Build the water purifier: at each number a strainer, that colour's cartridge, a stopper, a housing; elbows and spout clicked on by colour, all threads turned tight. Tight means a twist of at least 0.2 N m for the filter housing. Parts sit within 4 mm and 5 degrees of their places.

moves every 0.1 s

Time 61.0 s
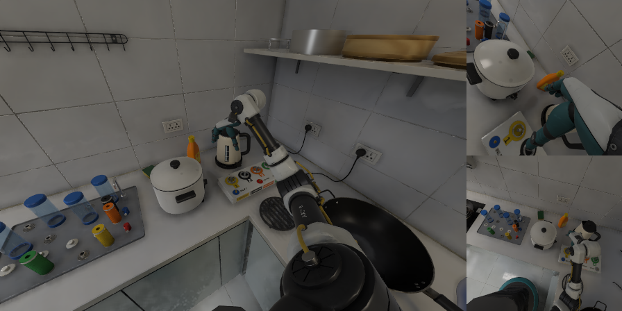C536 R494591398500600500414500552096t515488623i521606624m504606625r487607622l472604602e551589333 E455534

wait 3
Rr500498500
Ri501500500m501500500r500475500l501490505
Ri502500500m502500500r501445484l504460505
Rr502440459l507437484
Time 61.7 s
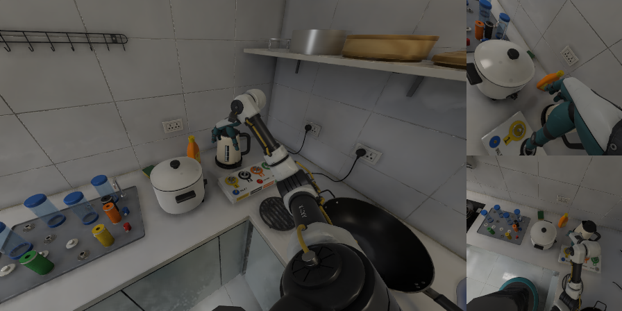C536 R495591398500600500414500552096t515488623i522605624m505606625r488581621l473592608e551589333 E455534

Ri502500500r502460446l506447458
Rr501486460l503474456
Rr501498482l501496471
hold
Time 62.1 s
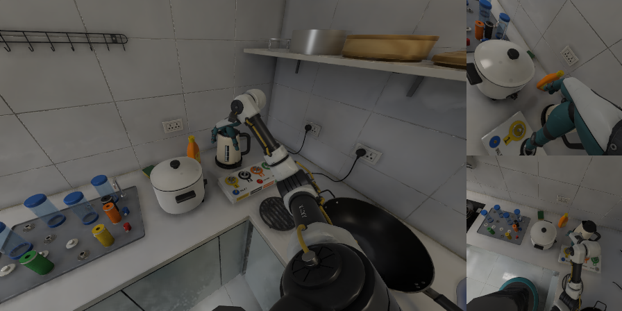C536 R495591398500600500414500552096t515488623i524605624m506606625r489541569l479539567e551589333 E455534

Rr501500498l500500496 B500500501
Rr500500499l500500498 B500501507
B499503517
B499506529
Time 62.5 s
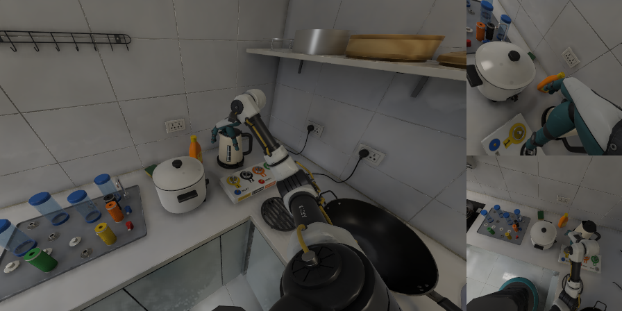C536 R494591398500600500414500552096t515488623i524605624m506606625r490540566l478539560e550589332 E455534

B498508540
B498509551
B497511560
B496512567
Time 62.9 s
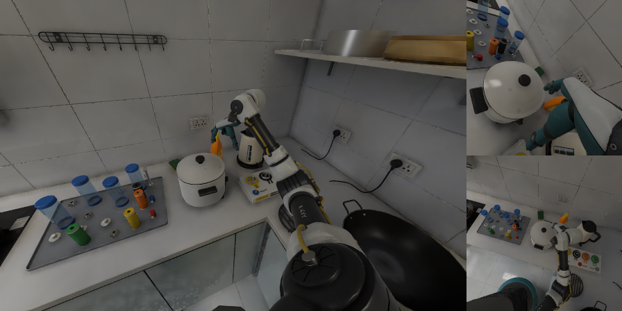C536 R494591398500600500414500552096t515488623i524605624m506606625r490540566l478539560e550589332 E455534

B496513574
B496514578
B496515581
B495515582
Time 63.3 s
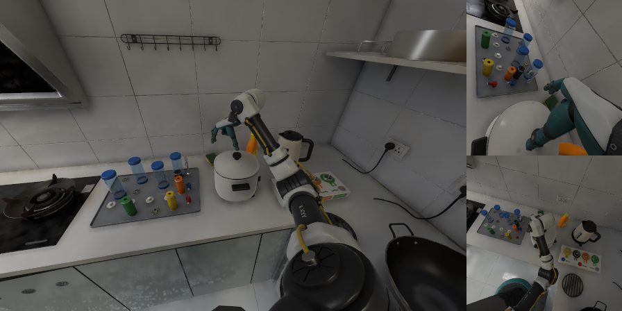C536 R494591398500600500414500552096t515488623i524605624m506606625r490540566l478539560e550589332 E455534

R500498498 B496514581
B496514577
B496513572
B496512567
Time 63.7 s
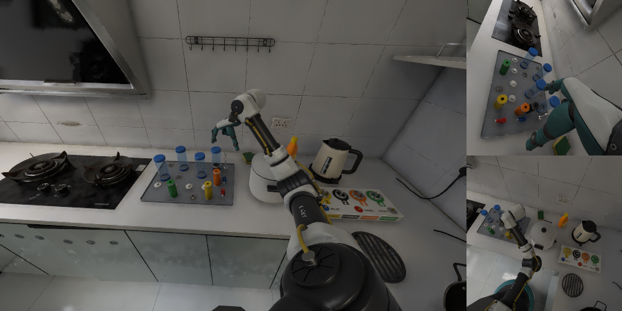C536 R495591398500600500414500552096t515488623i524605624m506606625r490540566l478539560e551589332 E455534

B497511560
B498509550
B498507540
B499505528
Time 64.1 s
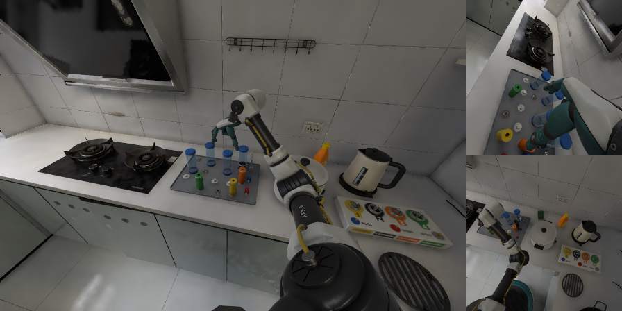C536 R495591398500600500414500552096t515488623i524605624m506606625r490540566l478539560e551589333 E455534

B500503516
hold
hold
hold
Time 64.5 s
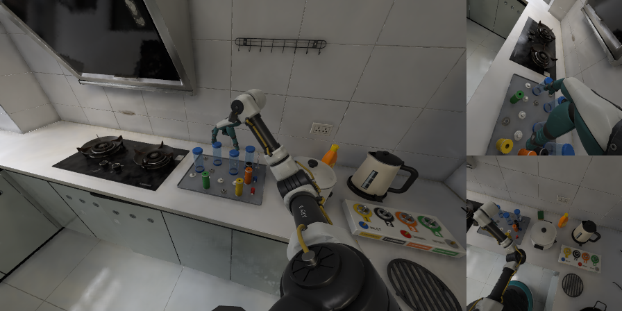C536 R495591398500600500414500552096t515488623i524605624m506606625r490540566l478539560e551589333 E455534

hold
hold
R499509498t500503501i500496501m500496500
R499522498t500512501i500485501m500488500
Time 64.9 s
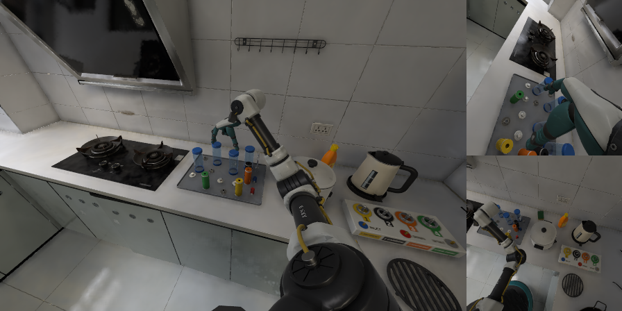C536 R495592398500600500414500552096t515488623i524605625m506606625r490540566l478539560e551590332 E455534

R499538498
R499547498t500513500i500489500m500488500
R498553498t500511500i500489500m500488500
R498553498t500513500i500488500m500488500
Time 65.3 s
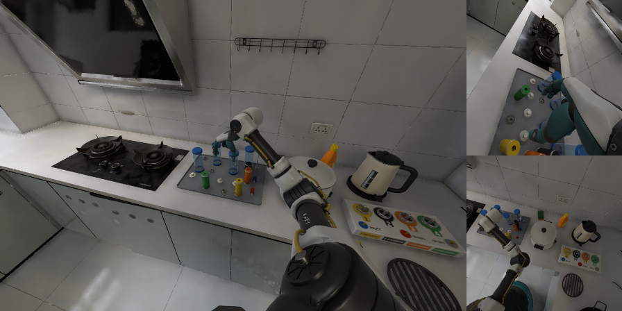C536 R494609398500600500414500552071t515503624i524588626m506590625r490540566l478539560e556595327 E455534

R497553498500499500500t500514500i500489500m500488500
R498553498t500512500i500488500m500488500
R498553498t500510500i500488500m501488500
R499553499t500509500i500492500m501488500
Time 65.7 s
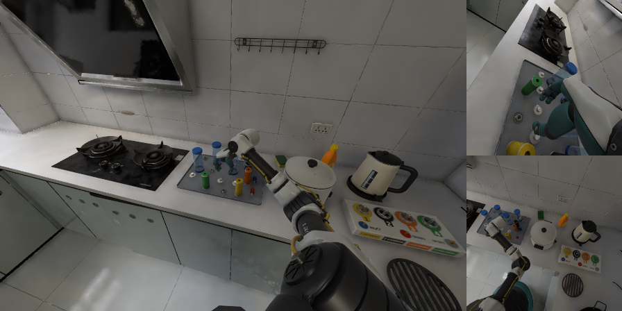C536 R493630397500600500414500551041t515518624i524573626m506575625r490540566l478539560e557604322 E455534

R498553498t500509500i500494500m500495500
R498550498t500503500m500495500
R498541498t500503500
R499531498t500502499i500497499m500497499
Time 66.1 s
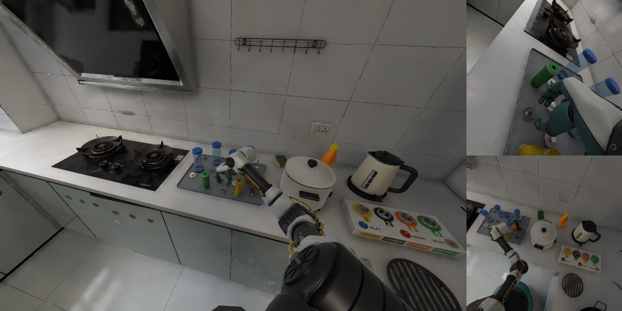C536 R493650397500600499414500551027t515525624i524567626m506568625r490540566l478539560e552611317 E455534

R499516499t501511497i499494498m500494498r500500498l501501498
Rt500503499i500498499m500498499r500500499l500500499
R500498499t500507498i499497499m500496499r500500498l500500498
Rt499496502i500504501m500503501r500500501l500500501
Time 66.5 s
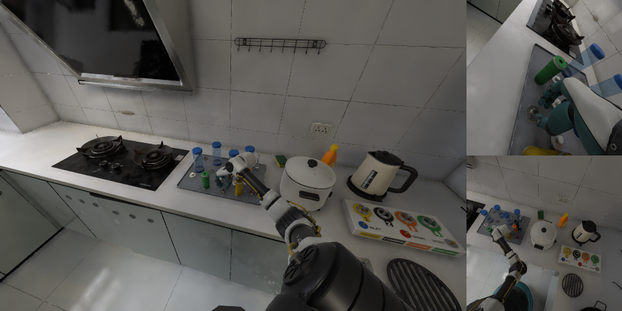C536 R493655397500600500414500551017t516531623i523563624m506564624r490540565l478539559e551613316 E455534

hold
R500500498
R499505497
R499511496
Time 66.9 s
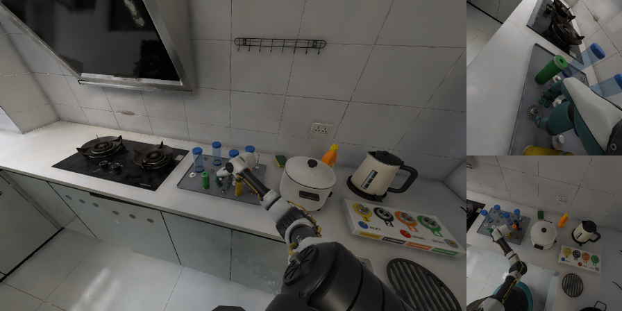C536 R493656397500600500414500551024t515528625i523566625m506566625r490540566l479539560e551613316 E455534

R499514497
R500512498
hold
hold
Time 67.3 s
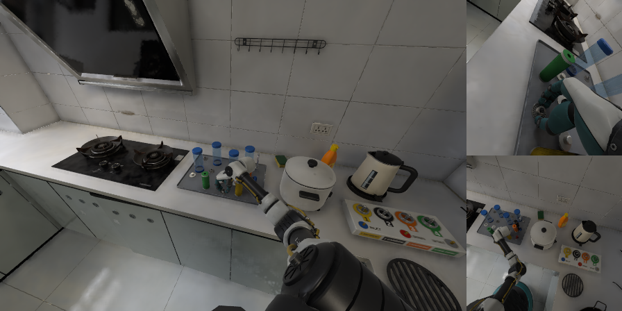C536 R493661397500600500414500551024t515528625i523566625m506566625r490540566l479539560e550615315 E455534

hold
Rt500506500i500496500m500496500
hold
Rt500506500i500496500m500495500
Rt500501500i501500500m500495500
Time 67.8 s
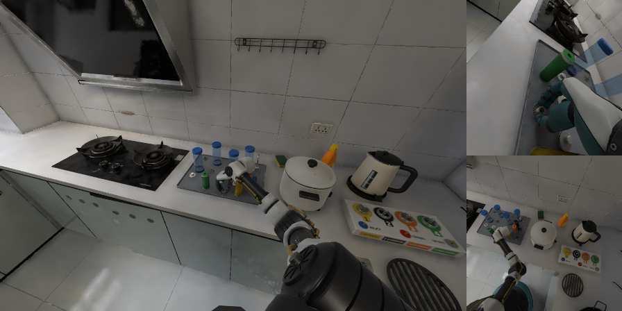C536 R493660397500600500414500551016t515532625i523563625m506563625r490540566l479539560e550615315 E455534

R500499499i500501500m500495500
Rt501505498i500498499m500499499
Rt501513496i499495499m500498498r500500498l500500498
Rt502520494i499492498m499495497r500500497l501500497
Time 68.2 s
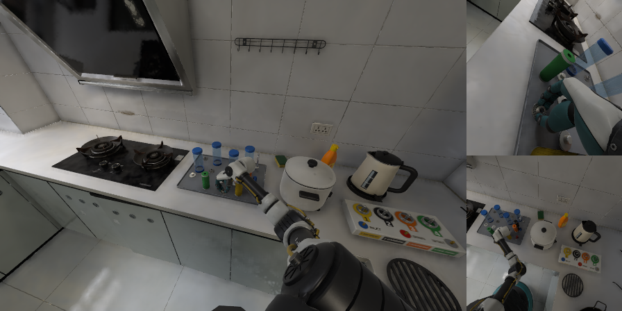C536 R493661397500600500414500551013t515534624i523562625m507562625r490540565l479539559e550615315 E455534

Rt501517494i499493498m499492497
Rt501513496i499494498m499492497r500500497l501501497
R500497498t500508498i499495499m500494498r500500497
R500489498l500500498
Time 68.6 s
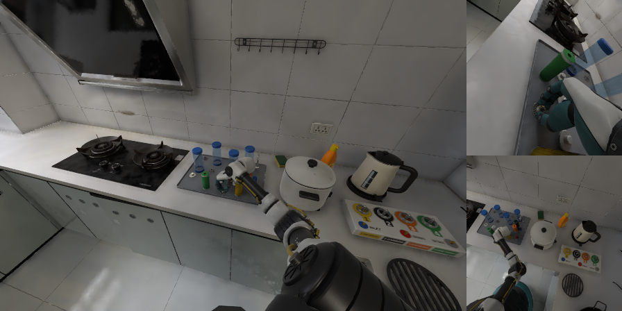C536 R493661397500600500414500551010t515536624i524561625m506561625r490540561l479540556e550615315 E455534

R500480499t500509497r500500497l500500498
R500470499l500500498
R500464499
R500454498r500501498l500501498
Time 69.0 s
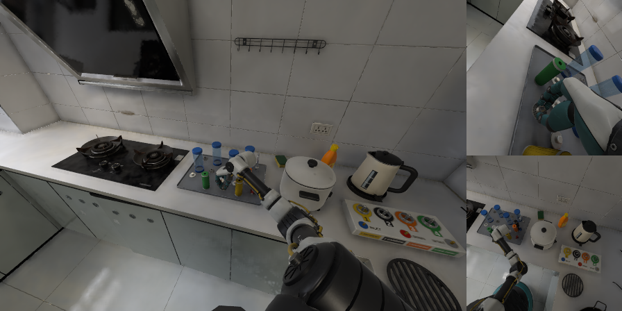C536 R493652397500600500414500551011t515536624i523561625m506561625r490540559l479540553e553612316 E455534

R500445499
R500440499
R499439499r500501499l500501499
R499439498
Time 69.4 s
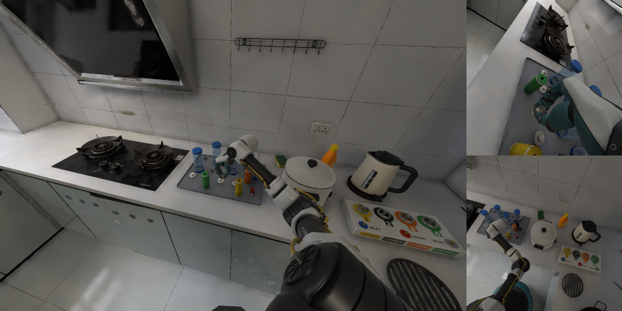C536 R493631397500600500414500551011t514536624i523561625m506561625r490541557l478541552e556604322 E455534

R500439498
R500439498r499501499
R500440499
R500446499
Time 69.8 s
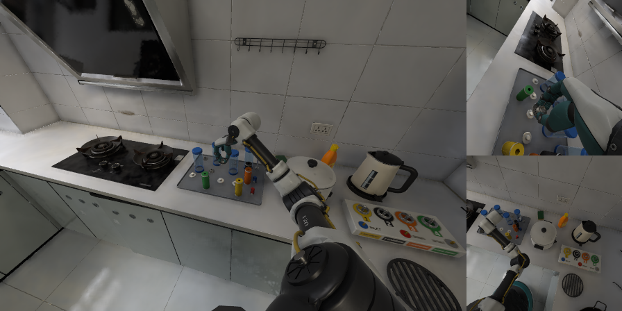C536 R492608397500600500414500551011t514536624i523561625m506561625r490542556l478542551e555596328 E455534

R500455499
R500473498
hold
R500497498
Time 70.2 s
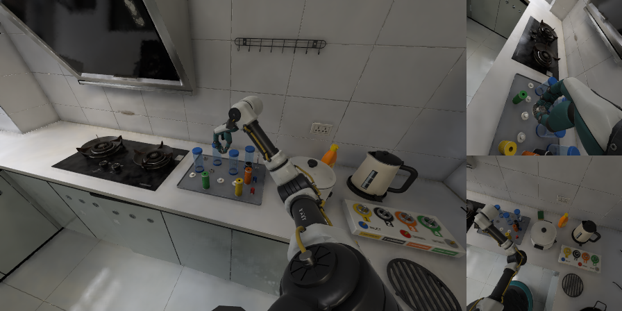C536 R493596397500600500414500551011t514536624i523561625m506561625r490542556l478542551e552592331 E455534

hold
hold
B500500498
B500500490
B500500478
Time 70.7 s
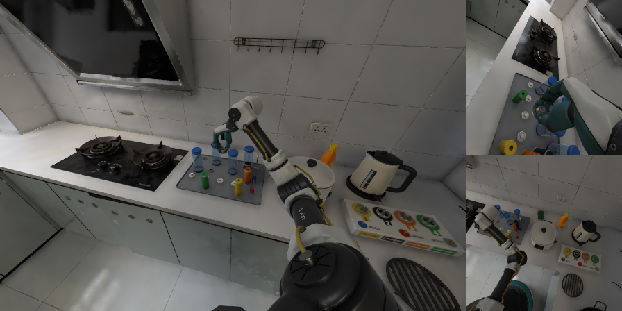C536 R493596396500600500414500551011t514536624i523561625m506561625r490542556l478542551e552592331 E455534

B500500466
B500500455
B500500445
B500500437
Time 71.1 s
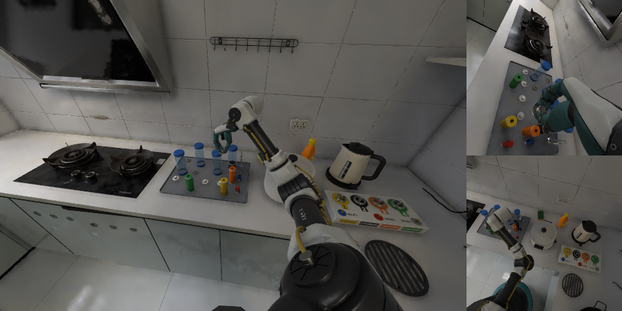C536 R493596396500600500414500551011t514536624i523561625m506561625r490542556l478542551e552592331 E455534

B500500430
Rt501508497i499495498m500496498r500501500 B500500425
B499500421
B499500420
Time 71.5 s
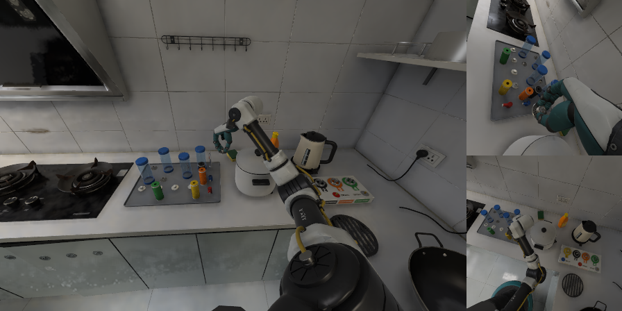C536 R493596396500600500414500551011t514535624i523560625m506561625r490543556l478542551e552592331 E455534

B500500419
B500500421
B500500424
B500500430
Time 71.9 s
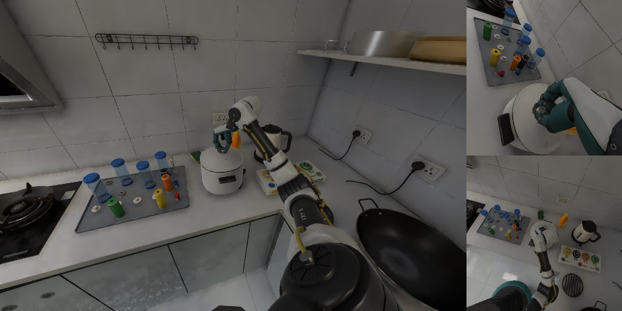C536 R493596396500600500414500551011t514535624i523560625m506561624r490543556l478542551e551592331 E455534

B500501437
B499500446
B499500455
B500500465
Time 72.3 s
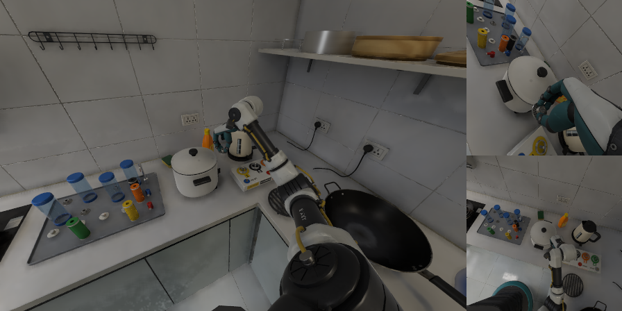C536 R493596397500600500414500551011t514535624i523560625m506561624r490543556l478542551e551592331 E455534

B500500476
B500500488
hold
hold
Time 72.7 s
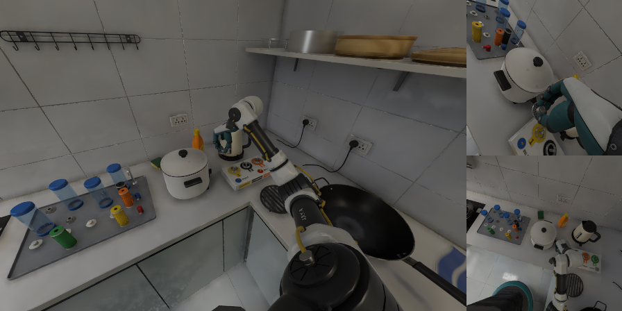C536 R493596396500600500414500551011t514535624i523560625m506561624r490543556l478542551e551592331 E455534

hold
hold
hold
R503507505500503500500
R506518513500506500500
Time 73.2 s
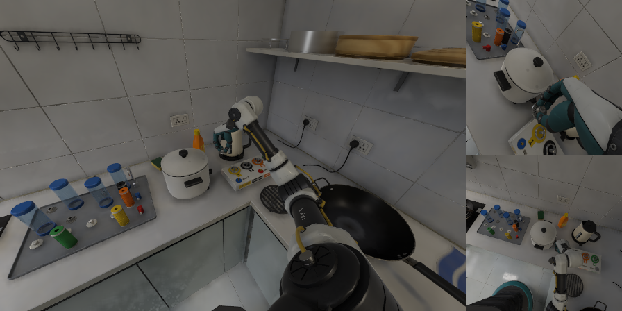C536 R493597397500600500415500552011t514535624i523560625m506561624r490543556l478542551e551592331 E455534

R510531522500509500500
R512538528500511500500
R514542531501512500500
R514543531501513500500t501510497i499494497m500496498
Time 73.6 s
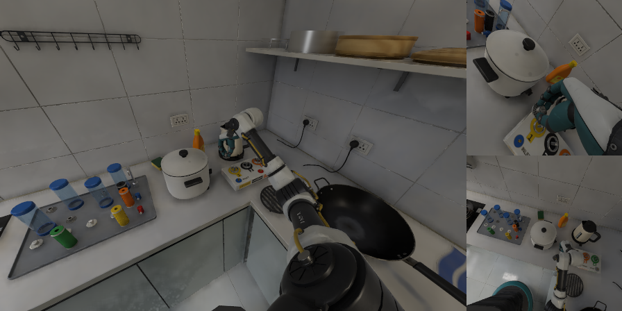C536 R497611407500600499422500563011t514535624i523560625m506561624r490543556l478542551e550596329 E455534

R514542531501513500500t501512496i499493497m500495498
R514542531501513500500t501514496i499492497m500494498
R514541531501513500500t502514496
R514540529501512499500
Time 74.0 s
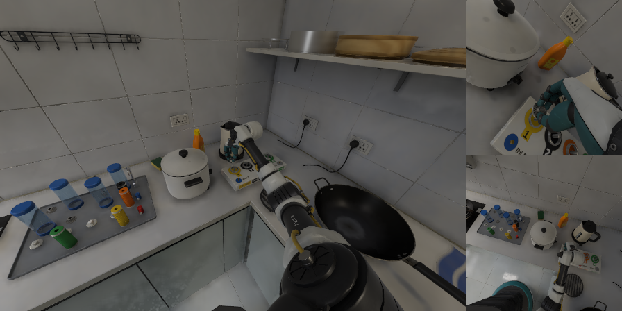C536 R503628420500600499434500575010t514535624i524559624m506561625r490543556l478542551e543599329 E455534

R511533525501511500500i498493498
R508524518501508500500
R504512510
R502503503501502499500
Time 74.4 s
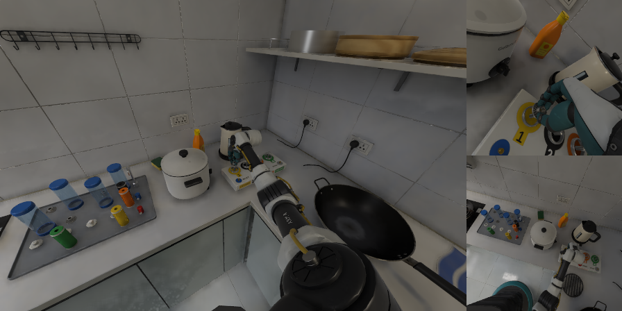C536 R506639428499600499442500582010t514536624i523560624m506561625r490543556l478542551e536598330 E455534

Rt502508497i499495498m500496498
hold
hold
R501500495
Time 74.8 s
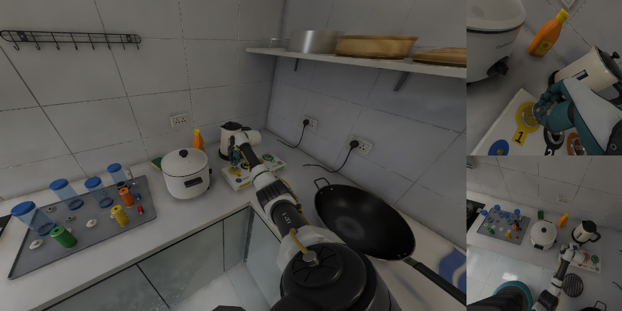C536 R506639428500600500443500582011t514535624i523560624m506561624r490543556l478542551e536598330 E455534

R503502493
R503505493
R502506495
R500508497
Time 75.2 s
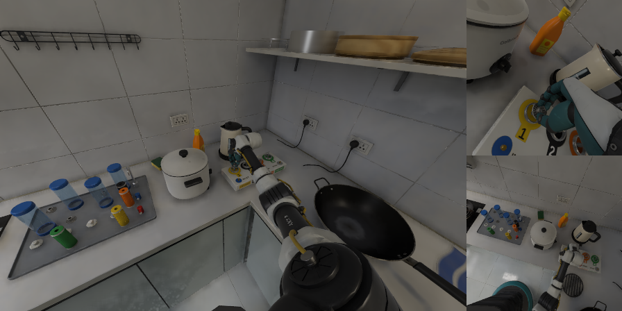C536 R507642426500600500443500582011t514535624i523560624m506561624r490543556l478542551e538600329 E455534

R500509498
R500510498
R500509498
R500506498
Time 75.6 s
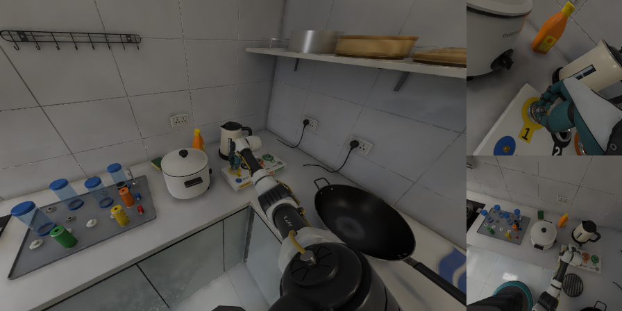C536 R507646426500600500443500582011t514535624i523560624m506561624r490543556l478542551e537601328 E455534

hold
hold
hold
Rt501505499i500498499m500498499
R500496498t500501500i500499500m500499500
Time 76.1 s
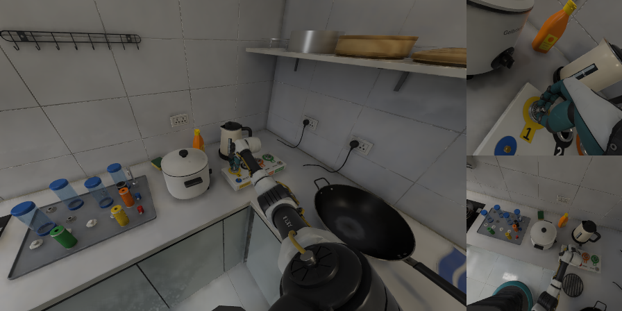C536 R507647426500600500443500582011t514534624i524560624m506561624r490543556l478542551e537601328 E455534

R500495498t500498500i500502500m500502500
R501493498t500496500i500504500m500504500
R501482498t500488500i500512501m500511500r500499502l500499501
R500468498t501484500i500517501m500515500r500498504l500500503
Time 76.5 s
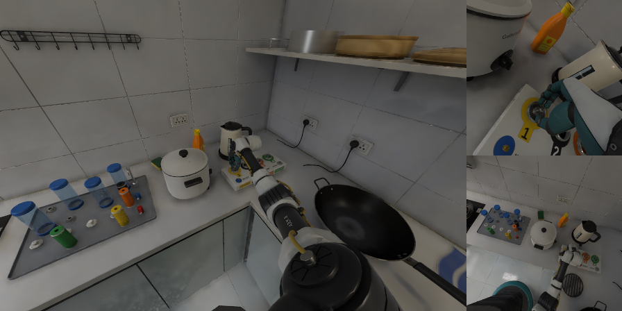C536 R507643426500600500443500582026t514527624i524568625m506568625r490542557l478541552e538601329 E455534

R500452498t501488500i500511501m500510501r500499503l500499504
R500441498r500499506
R500436498l501497504
R499434498r500499505l501498503
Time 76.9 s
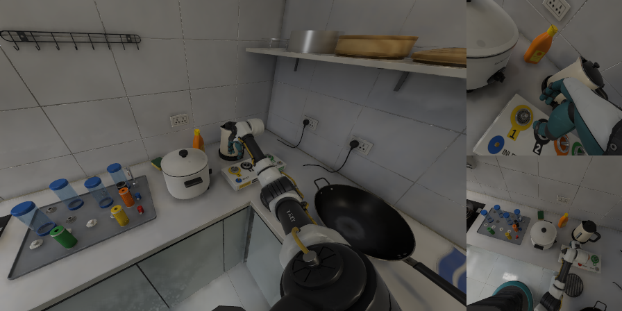C536 R507622426500600500443500582043t515518624i524576625m506576625r490541563l478539557e539596331 E455534

R499436498l501499503
R496437496r500500502
R484446487500496500500l500500502
R469458478500493500500
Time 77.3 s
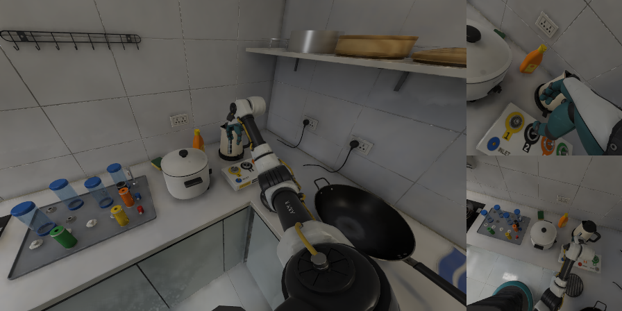C536 R503600424500600500441500581043t515518624i524576625m506576625r490540566l478539559e536588336 E455534

R457476470500490500500
R451489467500490500500
R447499465499489500500l501500500
R447500465499489500500
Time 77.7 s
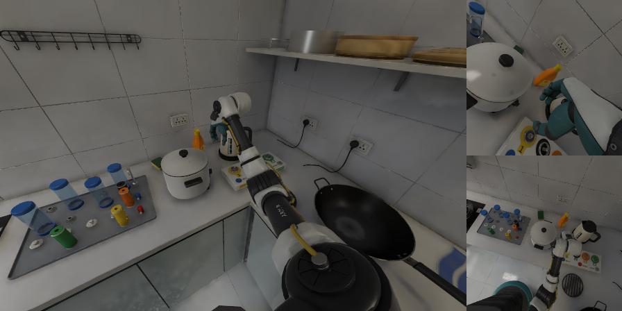C536 R485596412500600500430500572043t515518624i524576625m506576625r490541566l479539560e527591334 E455534

R447499465500489500500
R447499465500488500500
R447499464500488501500
R447499464500489501500
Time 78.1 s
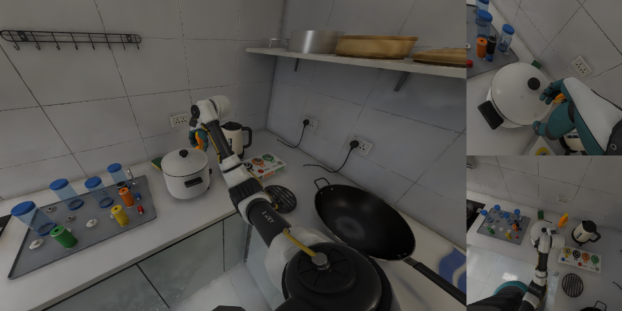C536 R465597399500600500420500560043t515518624i524576625m506576625r490541566l479539560e514596330 E455534

R448499465500489500500
R447499465500489500500
R447499466500489500500
R447500465500489500500
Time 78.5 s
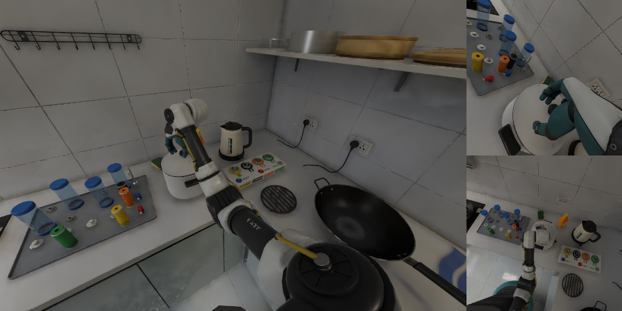C536 R444597387500600500412500548043t515518624i524576625m506576625r490541566l479539560e498598323 E455534

R447499465500489500500
R448499465500489500500
R447499465500489500500
R447499465500489500500
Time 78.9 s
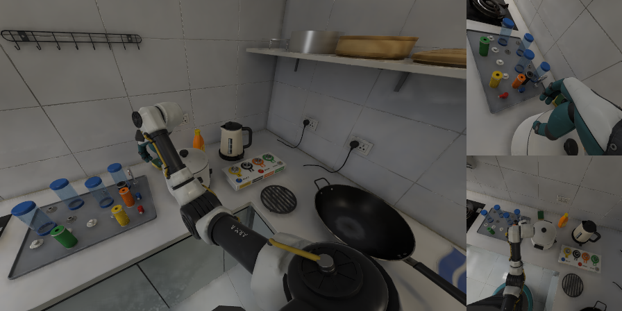C536 R424597374500600500406500535043t515518624i524576625m506576625r490541566l479539560e483596315 E455534

R448499465500489500500
R447499464500488501500
R447499465500488501500
R448501465500489500500
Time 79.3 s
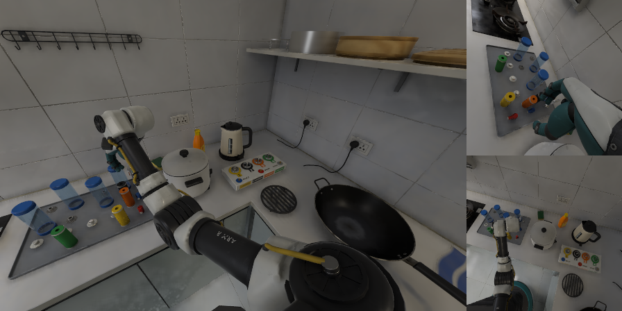C536 R404598361500600500402500520043t515518624i524576625m506576625r490541566l479539560e471590306 E455534

R451509467500490500500
R456520470500490500500
R470537480
R485550489500497501500
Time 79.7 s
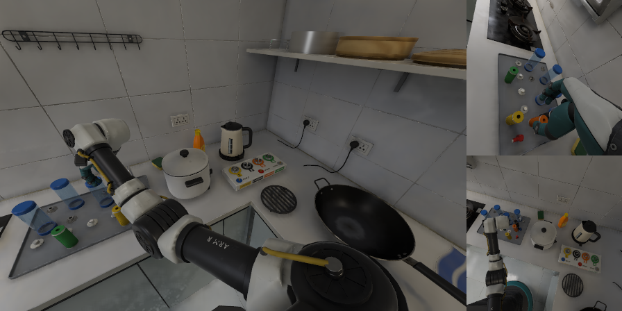C535 R389608352501600500400501509043t515518624i524576625m506576625r490541566l479539560e465586300 E455534

R496560495
R500559498
R500550499
R500537499501500500500
